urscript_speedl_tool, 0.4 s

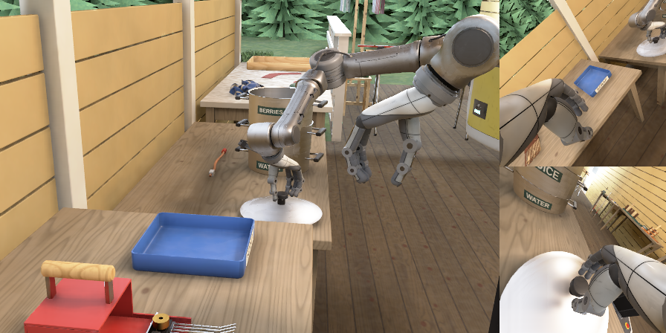R 111 588 1500, 0 100 1, 72 -1 69, 50, tips 13 18 134, 25 84 136, 6 84 135, -11 84 132. L 211 268 775, 0 100 0, 89 0 -45, 32, tips 15 -27 134, 25 -75 135, 6 -75 136, -11 -75 131. Base. Camera 660, 1 32 95, 100 -2 0

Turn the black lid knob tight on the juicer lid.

speedl(in_tool([0.006, -0.002, 0.001, 0.00, 0.00, 0.13]), a=5) # right
rq_move(157) # right
set_thumb([0.002, 0.013, 0.001]) # right
set_index([0.000, -0.016, 0.000]) # right
set_middle([0.000, -0.013, 0.000]) # right
set_ring([0.000, -0.016, 0.000]) # right
speedl(in_tool([0.000, 0.000, 0.000, 0.00, 0.00, 0.00]), a=5) # left
rq_move(178) # left
set_thumb([0.000, 0.000, 0.000]) # left
set_index([0.000, 0.000, 0.000]) # left
set_middle([0.000, 0.000, 0.000]) # left
set_ring([0.000, 0.000, 0.000]) # left
set_base([0.000, 0.000, 0.000])
